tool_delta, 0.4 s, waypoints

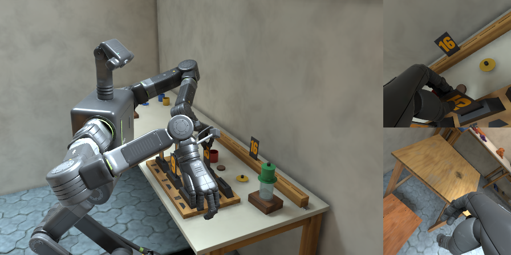R 32 559 746, 0 100 0, 50 0 -86, 23, tips 15 28 124, 23 65 125, 7 66 126, -10 40 66, -22 39 59. L 64 695 1388, 7 100 5, -85 8 -51, 0, tips 15 -39 124, 24 -52 125, 6 -54 125, -10 -43 56, -22 -42 51. Base. Camera 850, 0 40 92, 100 1 0

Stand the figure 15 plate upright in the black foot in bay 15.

R500500500500500500501t500499500m500500500r500500499l500500499 L499501510500499500501t501491497i498506498m499504498r500500500l500500500 B500500500
